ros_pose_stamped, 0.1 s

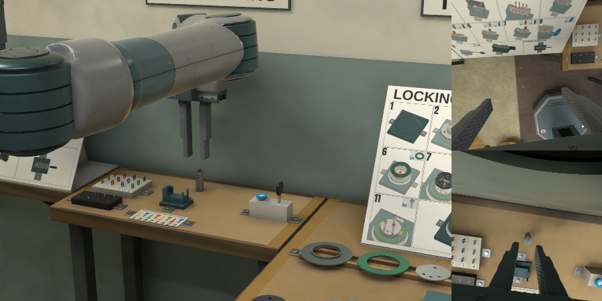R 779 -149 91, -1 0 -100, -8 -100 0, 30. L 614 272 306, 0 0 -100, 0 -100 0, 128. Camera -634 -754 590, 89 34 -31, 35 -94 -2
right_pose: {position: {x: 0.7792, y: -0.1492, z: 0.0906}, orientation: {x: 0.999, y: -0.042, z: -0.005, w: 0.002}}
right_gripper: {position: 0.0296}
left_pose: {position: {x: 0.6135, y: 0.2722, z: 0.3056}, orientation: {x: 1.000, y: 0.001, z: -0.001, w: 0.000}}
left_gripper: {position: 0.1280}

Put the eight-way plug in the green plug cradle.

right_pose: {position: {x: 0.7839, y: -0.1492, z: 0.0787}, orientation: {x: 0.999, y: -0.045, z: -0.001, w: 0.001}}
left_pose: {position: {x: 0.6132, y: 0.2721, z: 0.3059}, orientation: {x: 1.000, y: 0.002, z: -0.001, w: 0.001}}
